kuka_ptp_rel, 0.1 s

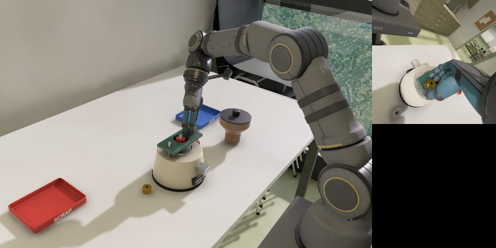R joints 12 36 -8 75 32 96 -134, 470 -53 874, 0 0 -100, -35 94 0, 30, tips 13 18 104, 20 61 105, 5 61 106. Torso joints 422. Base. Camera 27 594 1334, 50 -71 -50, -79 -61 6

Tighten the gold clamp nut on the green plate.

PTP_REL {A1 -0.96, A2 2.17, A3 1.44, A4 -3.69, A5 -4.90, A6 3.63, A7 -6.84}
GRIP(29.3)
SET_thumb({thumb_x 0.0, thumb_y 1.7, thumb_z 0.0})
SET_index({index_x 0.0, index_y -2.0, index_z 0.0})
SET_middle({middle_x 0.1, middle_y -2.9, middle_z 0.0})
